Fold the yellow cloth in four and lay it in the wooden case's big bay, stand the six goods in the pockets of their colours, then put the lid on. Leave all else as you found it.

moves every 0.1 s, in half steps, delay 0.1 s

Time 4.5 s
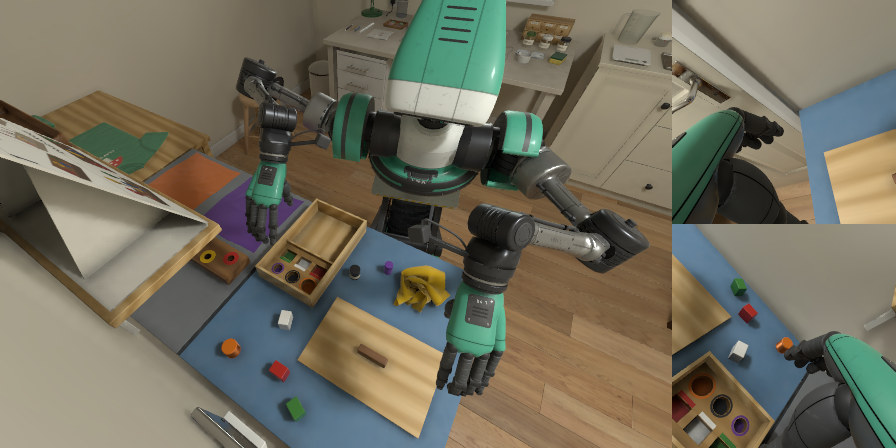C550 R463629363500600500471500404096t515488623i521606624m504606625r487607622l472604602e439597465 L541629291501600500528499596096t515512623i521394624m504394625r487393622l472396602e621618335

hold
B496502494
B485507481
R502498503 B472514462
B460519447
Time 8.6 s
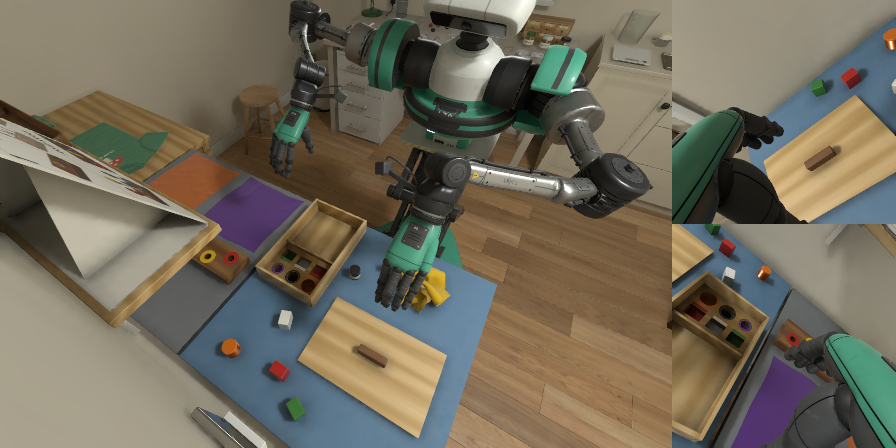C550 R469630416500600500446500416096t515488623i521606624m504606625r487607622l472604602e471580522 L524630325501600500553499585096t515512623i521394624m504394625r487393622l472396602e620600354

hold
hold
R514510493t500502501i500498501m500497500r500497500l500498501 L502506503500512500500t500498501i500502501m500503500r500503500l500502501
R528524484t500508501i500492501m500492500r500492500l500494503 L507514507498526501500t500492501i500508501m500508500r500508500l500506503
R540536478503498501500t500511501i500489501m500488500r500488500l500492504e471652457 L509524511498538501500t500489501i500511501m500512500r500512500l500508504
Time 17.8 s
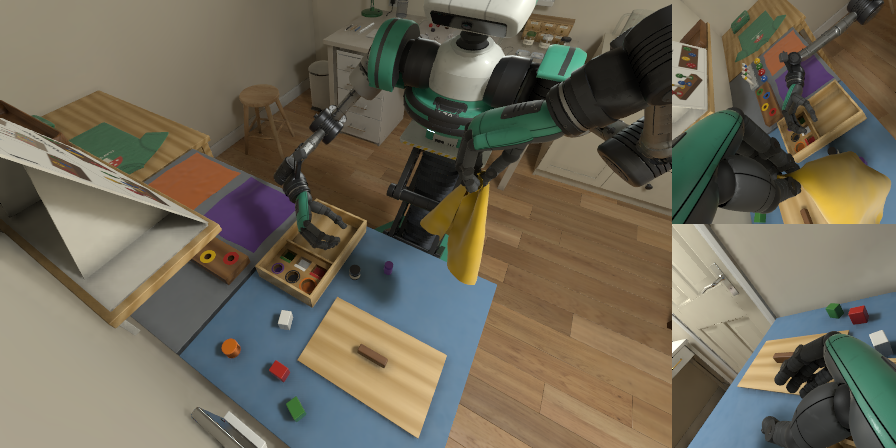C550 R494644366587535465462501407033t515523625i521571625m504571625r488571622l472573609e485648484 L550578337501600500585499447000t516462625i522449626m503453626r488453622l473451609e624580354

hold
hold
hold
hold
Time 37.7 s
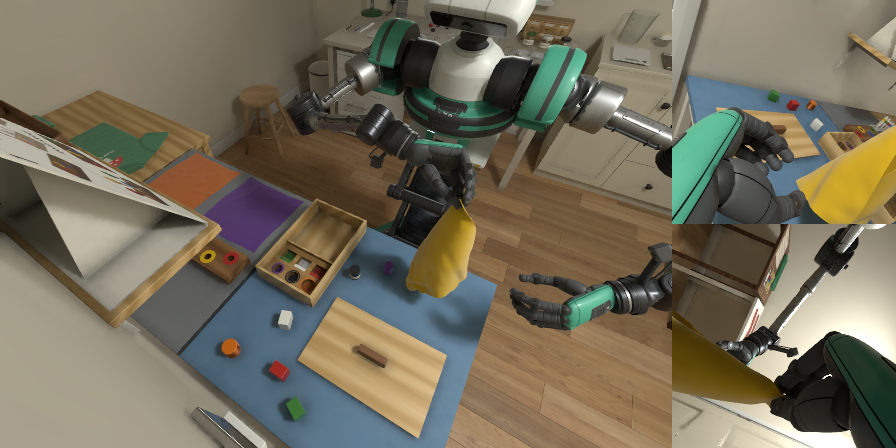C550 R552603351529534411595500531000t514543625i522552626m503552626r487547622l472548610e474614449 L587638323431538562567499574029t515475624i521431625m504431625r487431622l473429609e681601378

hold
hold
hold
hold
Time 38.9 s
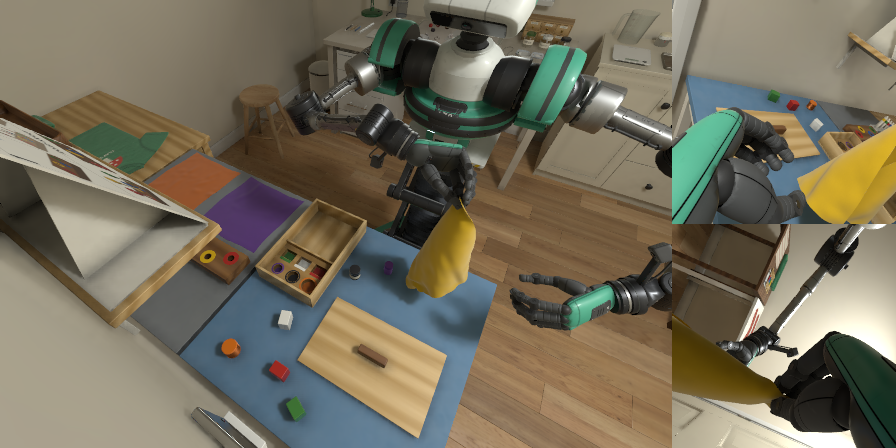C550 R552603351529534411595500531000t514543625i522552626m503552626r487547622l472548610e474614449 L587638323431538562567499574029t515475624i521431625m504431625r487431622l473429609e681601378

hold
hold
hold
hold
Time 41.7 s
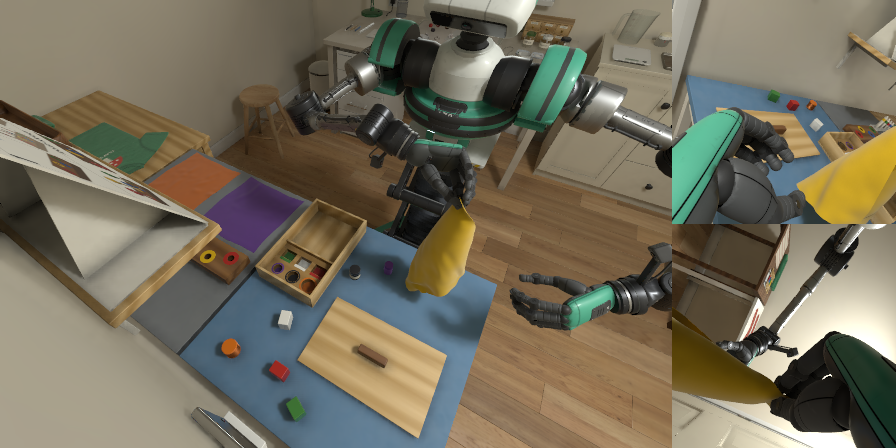C550 R552603351529534411595500531000t514543625i522552626m503552626r487547622l472548610e474614449 L587638323431538562567499574029t515475624i521431625m504431625r487431622l473429609e681601378

hold
hold
hold
hold
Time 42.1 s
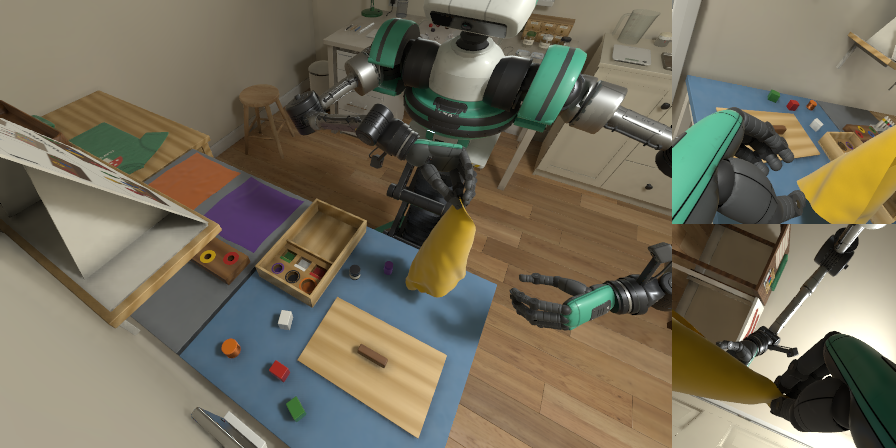C550 R552603351529534411595500531000t514543625i522552626m503552626r487547622l472548610e474614449 L587638323431538562567499574029t515475624i521431625m504431625r487431622l473429609e681601378

hold
hold
hold
hold
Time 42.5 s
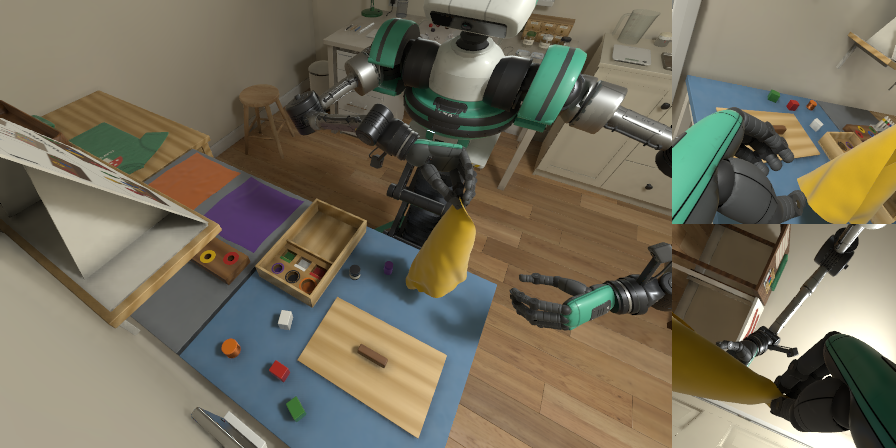C550 R552603351529535411595500531000t514543625i522552626m503552626r487547622l472548610e474614449 L587638323431538562567499574029t515475624i521431625m504431625r487431622l473429609e681601378

R500500500500508500500
R500500500501516502500e488478508
R500498500501526502500
R500496500498532501500
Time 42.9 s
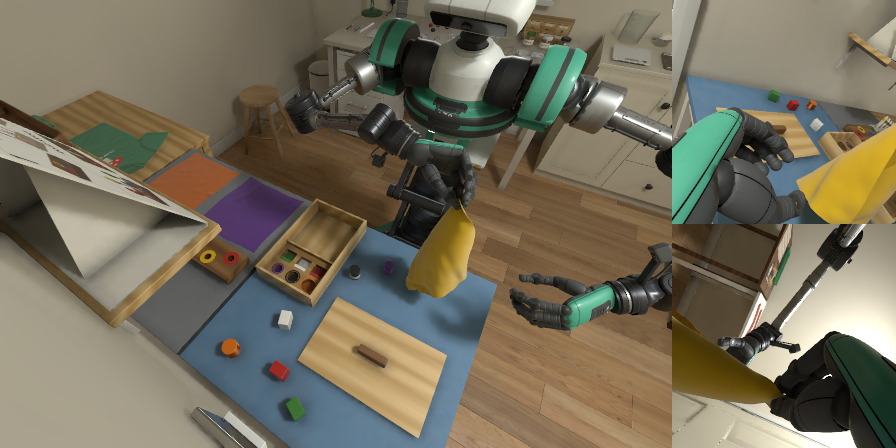C550 R552603350522535409597500524000t514543625i522552626m503552626r487547622l472548610e472611450 L587638323431538562567499574029t515475624i521431625m504431625r487431622l473429609e681601378

R503498501498538501500
R503498501500540500500
R504498499500540500500
R503498498500540500500
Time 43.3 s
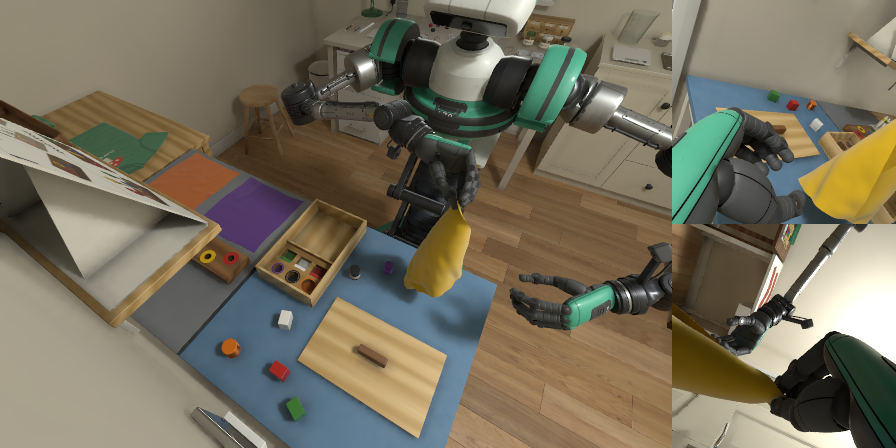C550 R551603350497535406600501497000t514543625i522553626m503552626r487547622l472548610e472608449 L587638323431538562567499574029t515475624i521431625m504431625r487431622l473429609e681601378

R503496498498542501500
R502496496498542501500
R502496496498542501500
R502498496500542500500
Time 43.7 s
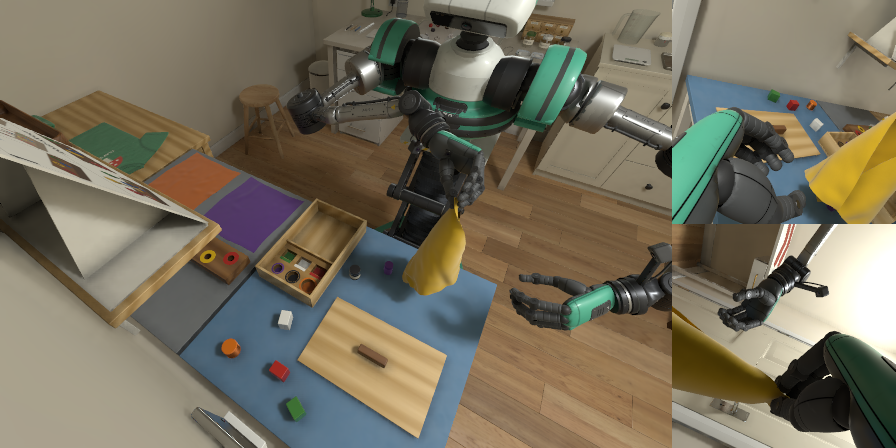C550 R551602349471534411595501469000t514543625i522553626m503552626r487547622l472548610e478612442 L587638323431538562567499574029t515475624i521431625m504431625r487431622l473429609e681601378

R502498496500542500500
R501498494498542501500
R501496494498542501500
R501498494501542502500
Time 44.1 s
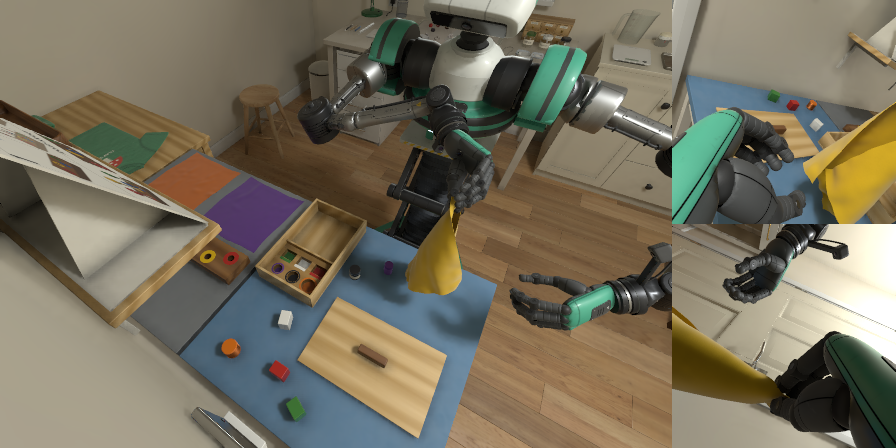C550 R550602348447534423582500443000t514543625i522553626m503552626r487547622l472548610e487613432 L587638323431538562567499574029t515475624i521431625m504431625r487431622l473429609e681601378

R501498494501542502500
R501498494499542503500e552480456
R500498493499540503500m501496498
R498498494501536502500
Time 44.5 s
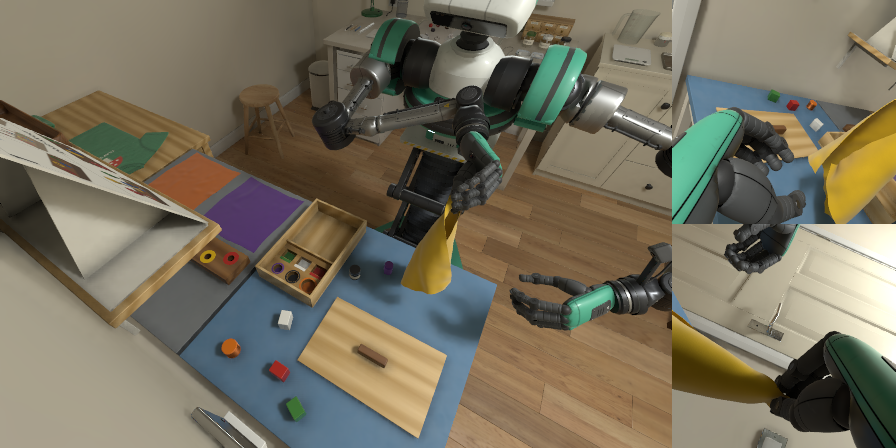C550 R549602348427534441562500422000t514543625i522553626m503552626r487547622l472548610e498609424 L587638323431538562567499574029t515475624i521431625m504431625r487431622l473429609e681601378

R499498496500528500500e537480476
R500498500498520501500
R500498500
R498500501500504500500e503492498
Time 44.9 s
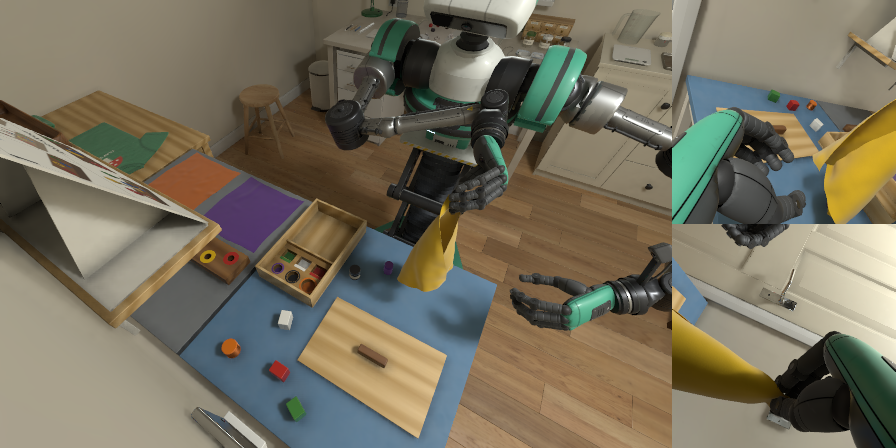C550 R548602347417534456547500412000t514543625i522553626m504552626r487547622l472548610e503607420 L587638323431538562567499574029t515475624i521431625m504431625r487431622l473429609e681601378

R500500500
hold
hold
hold
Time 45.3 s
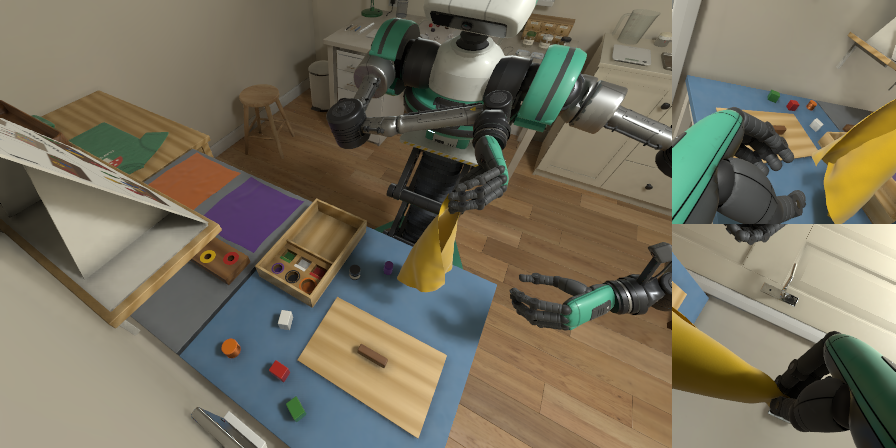C550 R548602347417534456547500412000t514543625i522553626m504552626r487547622l472548610e503606420 L587638323431538562567499574029t515475624i521431625m504431625r487431622l473429609e681601378

hold
hold
hold
hold
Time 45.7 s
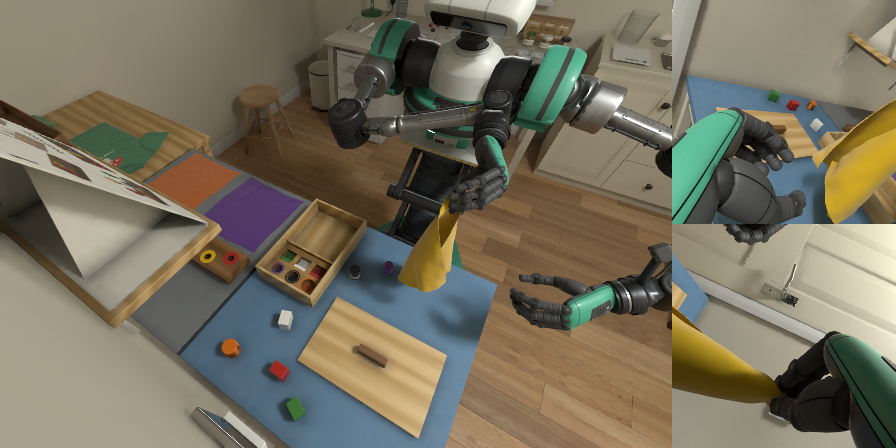C550 R549602347417534456547500412000t514543625i522553626m504552626r487547622l472548610e503606420 L587638323431538562567499574029t515475624i521431625m504431625r487431622l473429609e681601378

hold
hold
hold
hold
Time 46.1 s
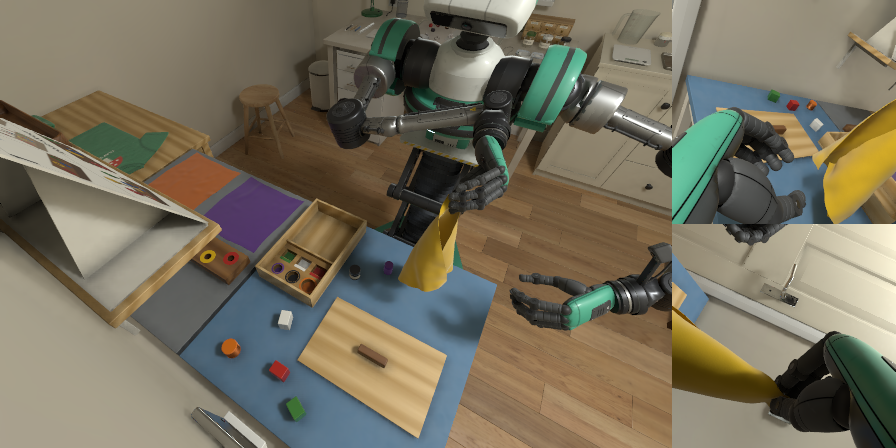C550 R549602347417534456547500412000t514543625i522553626m504552626r487547622l472548610e503606420 L587638323431538562567499574029t515475624i521431625m504431625r487431622l473429609e681601378

hold
hold
hold
hold
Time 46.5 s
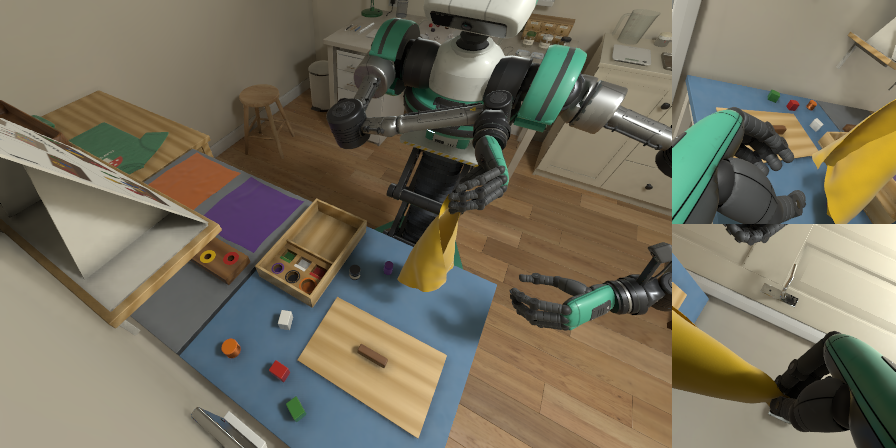C550 R549602347417534456547500412000t514543625i522553626m504552626r487547622l472548610e503606420 L587638323431538562567499574029t515475624i521431625m504431625r487431622l473429609e681601378

hold
hold
hold
Le499514503
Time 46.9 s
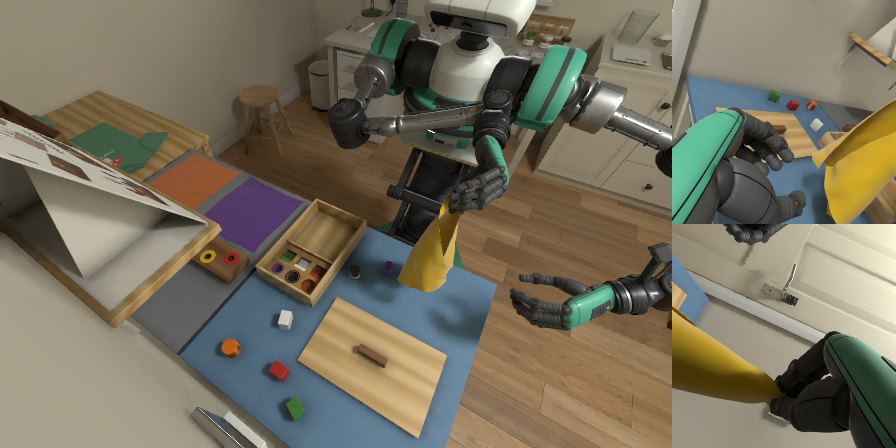C550 R549602347417534456547500412000t514543625i522553626m504552626r487547622l472548610e503606420 L587638323431538562567499574029t515475624i521431625m504431625r487431622l473429609e681601378

hold
Le501520504
hold
Le502524506
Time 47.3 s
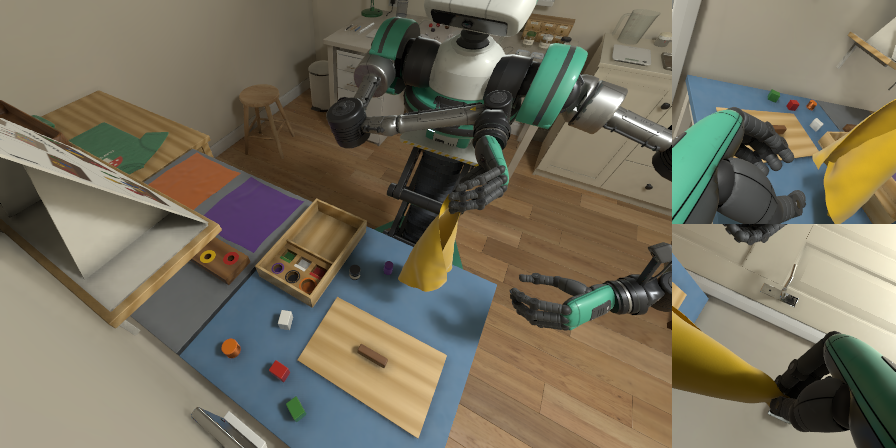C550 R549602347417534456547500412000t514543625i522553626m504552626r487547622l472548610e503606420 L587638323431538562567500574029t515475624i521431625m504431625r487431622l473429609e682604379

Le500530507
Le498538508
Le495542511
Le493548512
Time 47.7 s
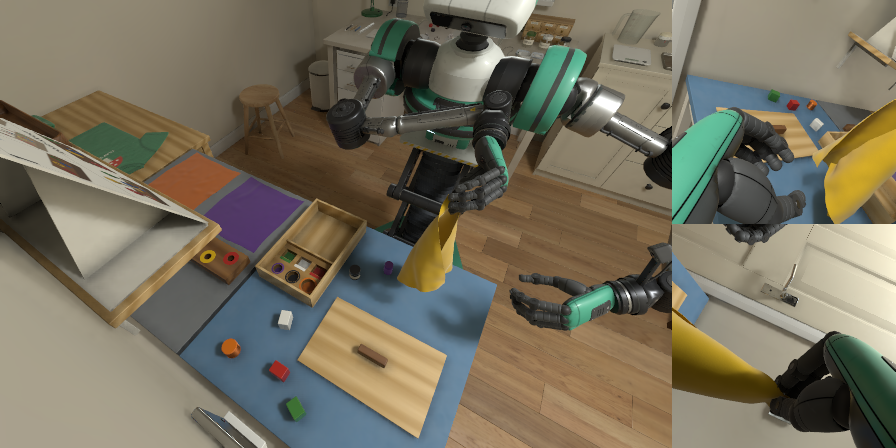C550 R548602347417534456547500412000t514543625i522553626m504552626r487547622l472548610e503606420 L586638323431538562567499574029t515475624i521431625m504431625r487431622l473429609e681611380

Le489552512
Le484558513
Le480560513
L499502503501500502500e476564514
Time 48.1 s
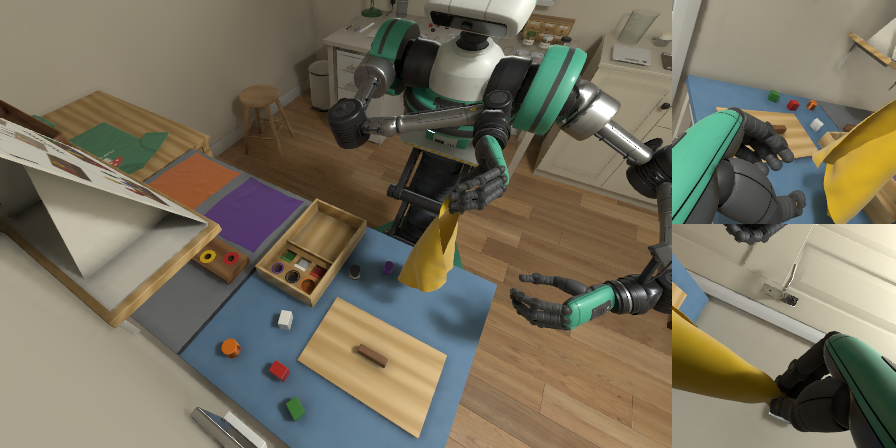C550 R549602347417534456547500412000t514543625i522553626m504552626r487547622l472548610e503606420 L587638323431538562567500574029t515475624i521431625m504431625r487431622l473429609e678622383

Le470564513
Le463562513
Le456560510
Lt500503500i500498500m500498500r500498500l500498500e455556511
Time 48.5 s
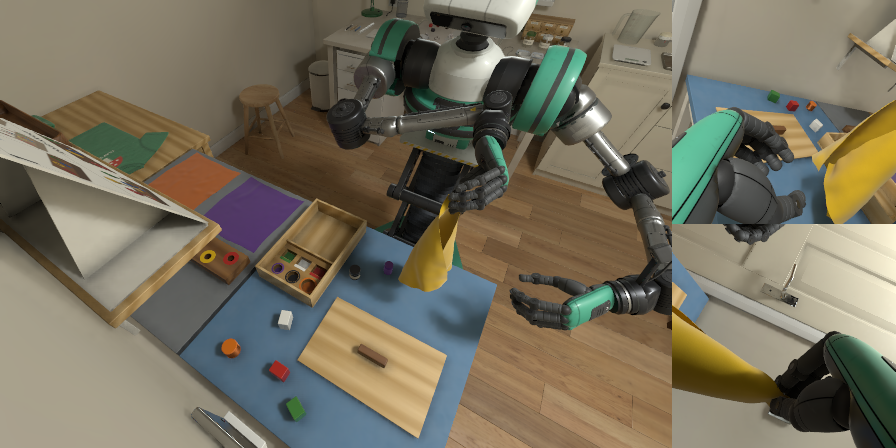C550 R549602347417534456547500412000t514543625i522553626m504552626r487547622l472548610e503606420 L586638323431538562567500575029t515475624i521431625m504431625r487431622l473429609e671635386

L496502508500494500500t500504500i500497500m500497500r500496500l500497500e474542519
L491504511499484498500r500497500e499526532
L484512520499472496500l500498500
L479514526499460496500
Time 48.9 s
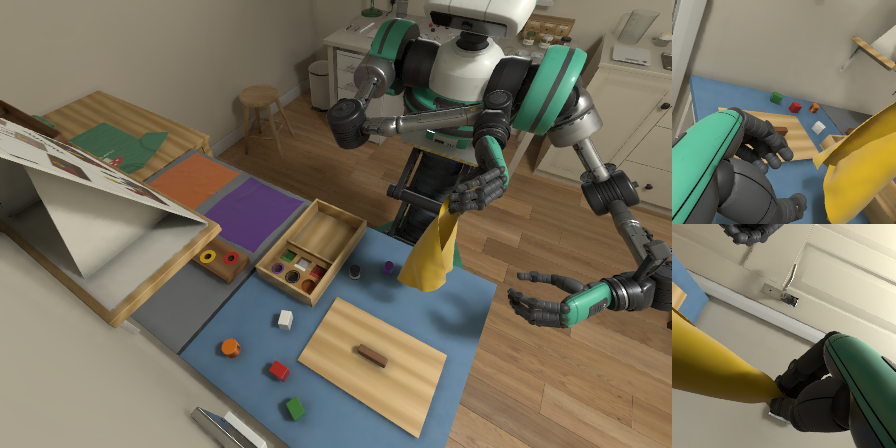C550 R548602347417534456547500412000t514543625i522553626m504552626r487547622l472548610e503606420 L585639324427539556561500579035t515478624i521428625m504428625r487427622l473426609e670641392

L473516532499454498500
L470518534498450497500
L467520537498448497500
L462518537498450497500e512514564
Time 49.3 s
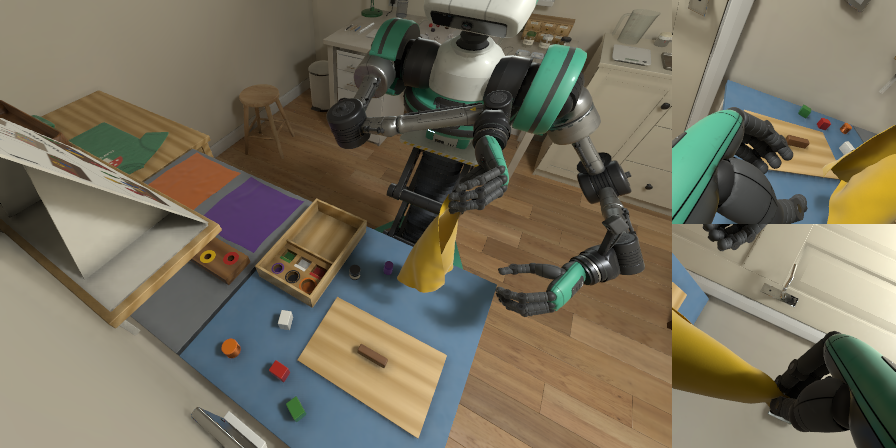C550 R549602347417534456547500412000t514543625i522553626m504552626r487547622l472548610e503606420 L579643329414542529532499595036t515479624i521428625m504428625r487427622l473425609e677643407

L455514533499458498500
L446512524500468500500
L447508511500482500500
L457508504
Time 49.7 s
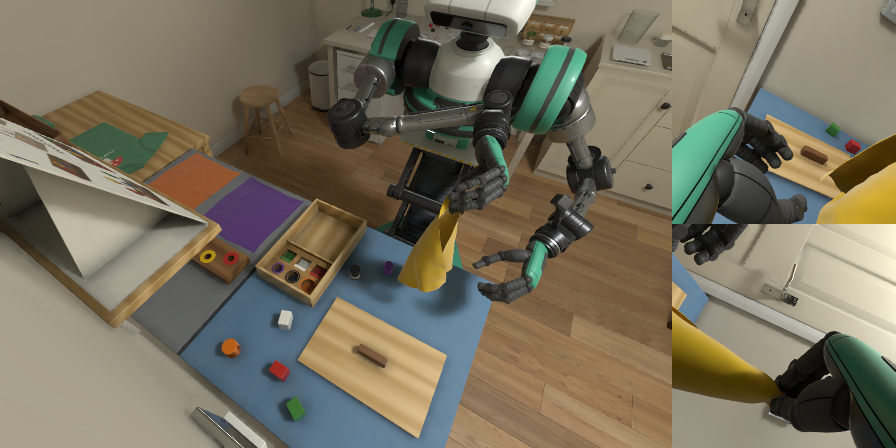C550 R549602347417534456547500412000t514543625i522553626m504552626r487547622l472548610e503606420 L569645334409542505505500600036t515479624i521428625m504428625r487427622l473425609e669652415

L477504501
L491502501
hold
hold
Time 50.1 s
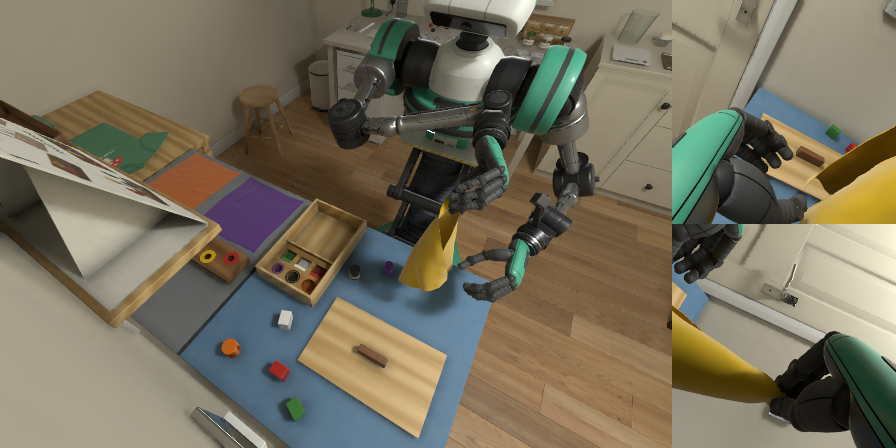C550 R549602347417534456547500412000t514543625i522553626m504552626r487547622l472548610e503606420 L565646334409542504504500600036t515479624i521428625m504428625r487427622l473425609e667654414

hold
hold
hold
L486500500500494500500
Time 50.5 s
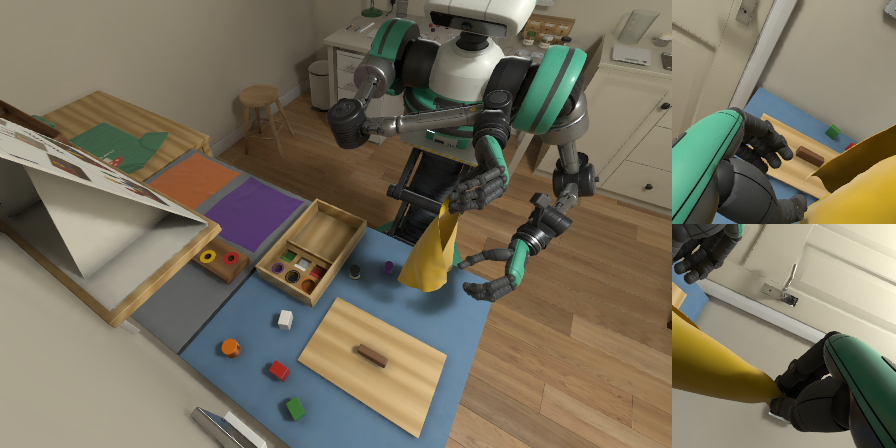C550 R548602347417534456547500412000t514543625i522553626m504552626r487547622l472548610e503606420 L565646334410542504504500600036t515479624i521428625m504428625r487427622l473425609e667654414

L468500502500490500500
L453498502500486500500
L452498501499486498500
L455498501500486500500
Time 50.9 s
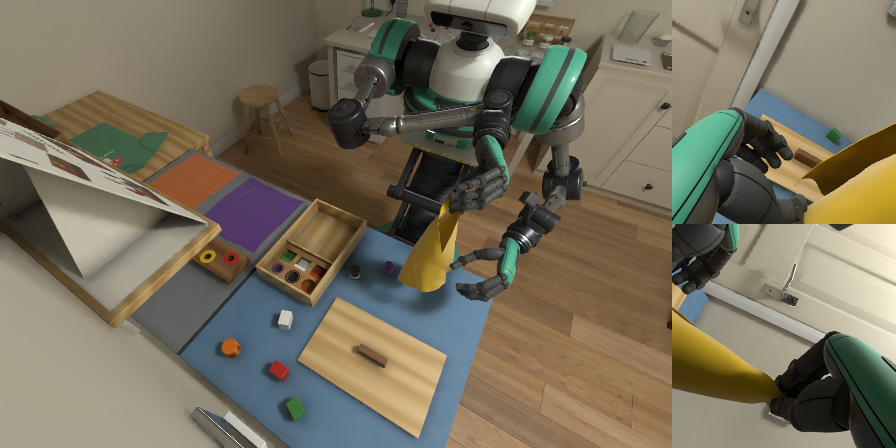C550 R549602347417534456547500412000t514543625i522553626m504552626r487547622l472548610e503606420 L558646334409542497497500600036t515479624i521428625m504428625r487427622l473425609e655660416

L463498503500488500500
L478498503
hold
hold
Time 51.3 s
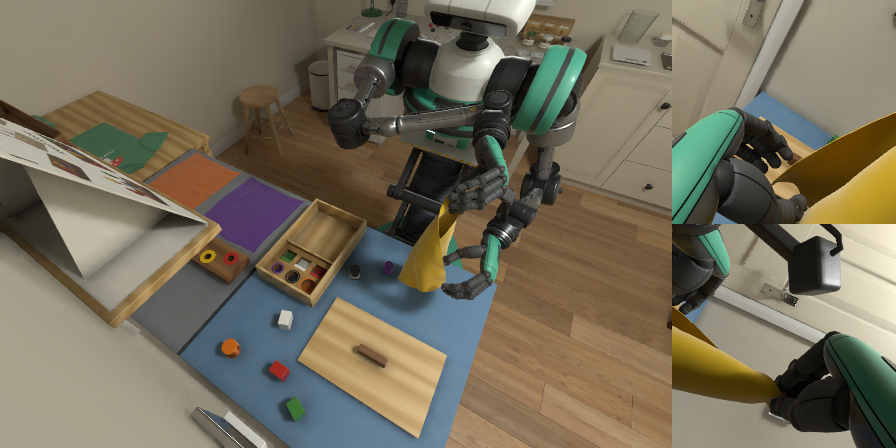C550 R548602347417534456547500412000t514543625i522553626m504552626r487547622l472548610e503606420 L552646334410542491490500599036t515479624i521428625m504428625r487427622l473425609e648663417

hold
hold
hold
Lt500495500i500505500m500505500r500506500l500505500
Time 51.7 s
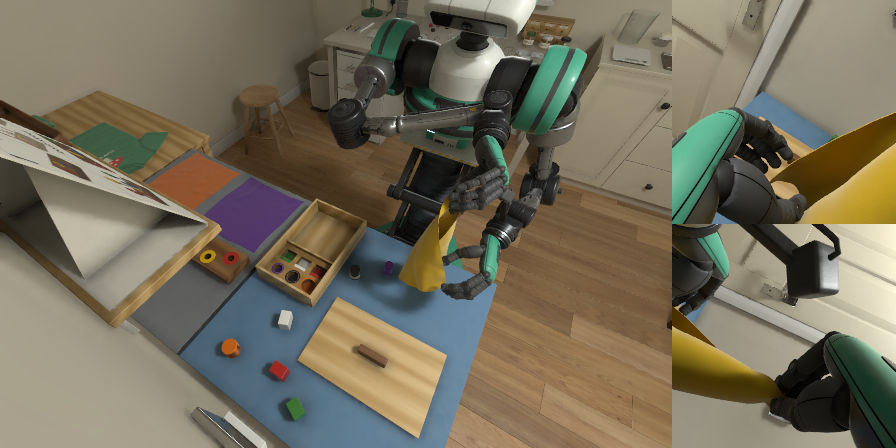C550 R549602347417534456547500412000t514543625i522553626m504552626r487547622l472548610e503606420 L552646334410542491490500600036t515479624i521428625m504428625r487427622l473425609e648663417

hold
Lt500495500i500505500m500505500r500506500l500505500
Lt500496500i500505500m500505500r500506500l500505500
Lt500496500i500505500m500505500r500506500l500505500
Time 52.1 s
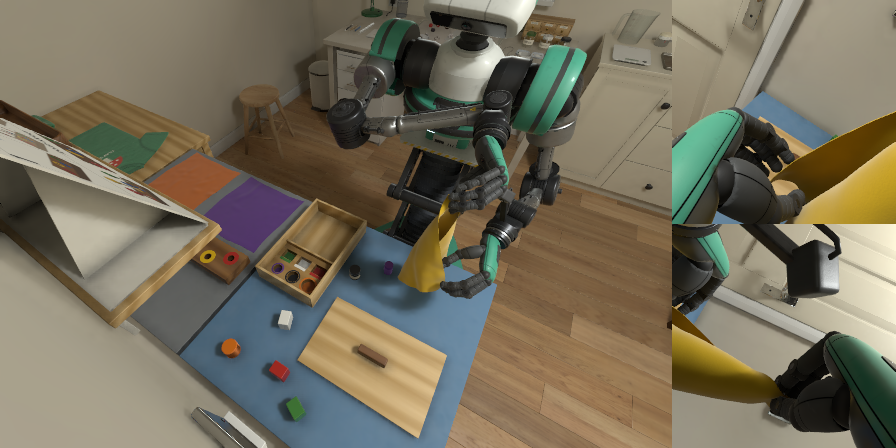C550 R549602347417534456547500412000t514543625i522553626m504552626r487547622l472548610e503606420 L552646334410542491490500600024t516473624i521434625m504434625r487435622l473431609e648663417

Lt499496500i500505500m500505500r500506500l500505500
Lt499496500i500505500m500505500r500506500l500505500
Lt500496500i500505500m500505500r500506500l500504500
Lt500496500i500505500m500506500r500506500l500504500
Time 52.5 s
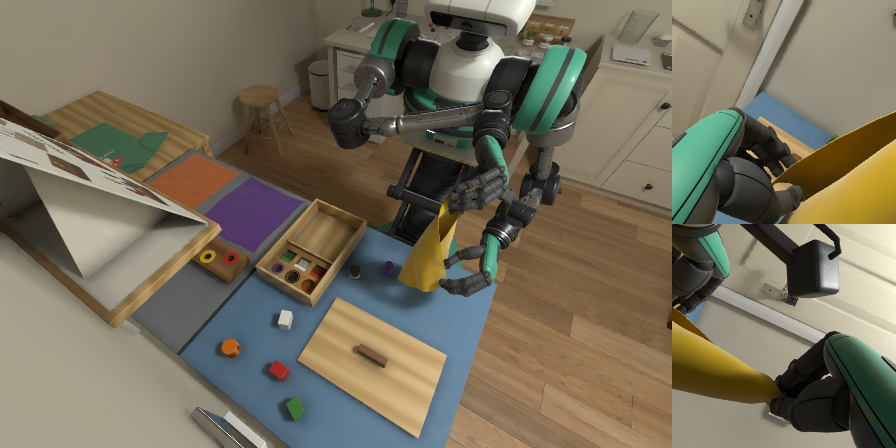C550 R548602347417534456547500412000t514543625i522553626m504552626r487547622l472548610e503606420 L552646334410542491490500600013t515468624i521441626m504441626r487443622l473438609e648663417

Lt500496500i500506500m500506500r500506500l500504500
Lt500496500i500506500m500506500r500506500l500504500
Lt500496500i500506500m500506500r500506499l500504500
Lt500495500i500506499m500506499r500505499l500505500
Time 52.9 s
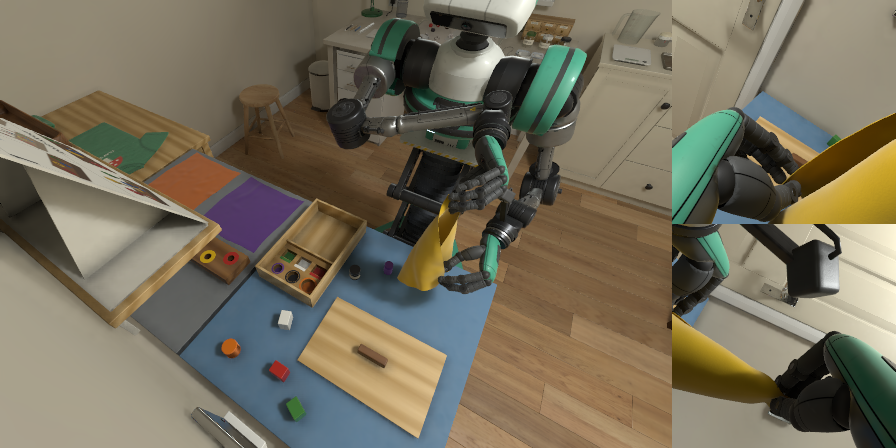C550 R548602347417534456547500412000t514543625i522553626m504552626r487547622l472548610e503606420 L552646334410542491490500600001t515464624i521447626m504448626r487450622l472443609e648663417

Lt500495500i500506498m500506499l500505500
Lt500495500l500505500
Lt500493500l500505500
Lt500494499i500501500m501501500
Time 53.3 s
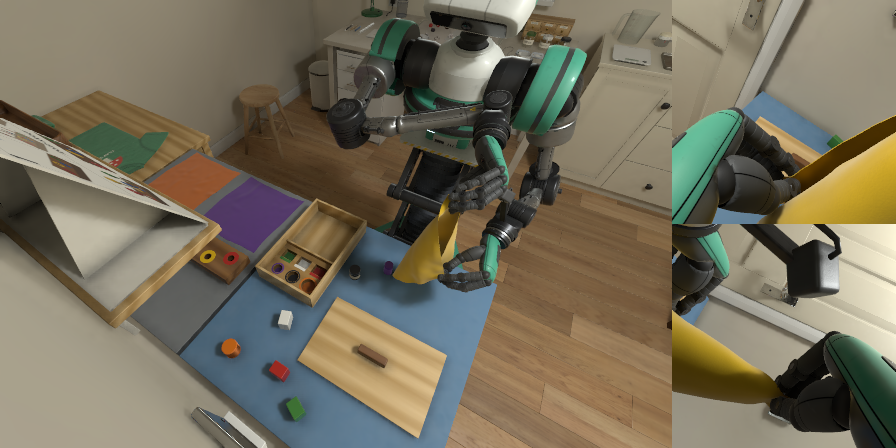C550 R548602347417534456547500412000t514543625i522553626m504552626r487547622l472548610e503606420 L552646334410542491490500600000t515462626i522449625m503452626r487453621l472449609e648663417

Lt501491497i499504499m501503499
Lt501488495i499507497m501504498
hold
Li499506498
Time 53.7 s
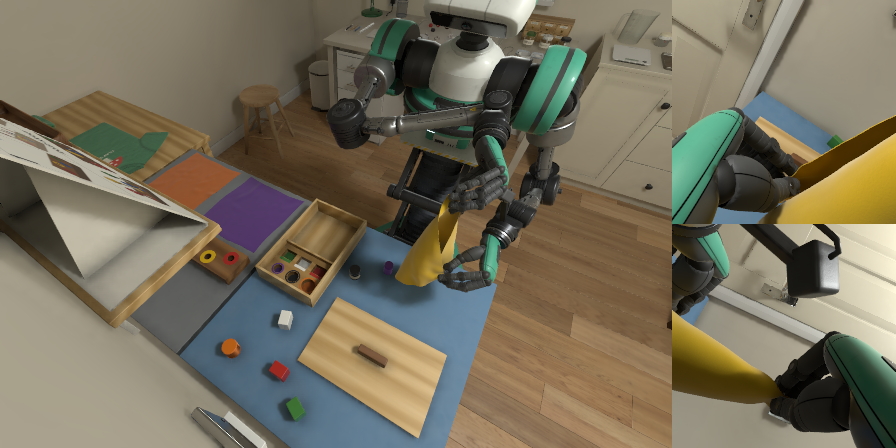C550 R549602347417534456547500412000t514543625i522553626m504552626r487547622l472548610e503606420 L552646334410542491490500600000t515460625i521449626m504452626r487453621l472451609e648663417

hold
hold
hold
hold
